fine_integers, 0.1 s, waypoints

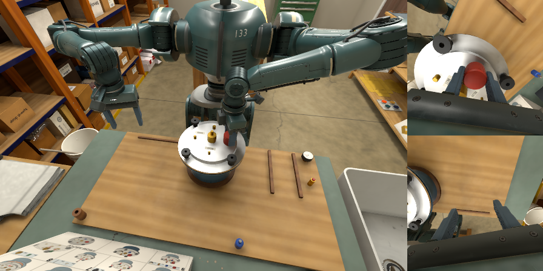R 387 -261 265, 1 1 -100, 32 -95 0, 70. L 341 64 202, 0 1 -100, 94 33 0, 40. Base. Camera 774 51 676, -67 -12 -74, -16 99 -1
38672,-26066,26495,-30944,-5149,-107,7028,34064,6425,20178,-18168,-25581,-89,3996,0,0,0

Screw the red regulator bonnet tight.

38720,-26037,26523,-30994,-5117,26,7028,34101,6346,20268,-27420,-15228,160,3610,47,-2,-4
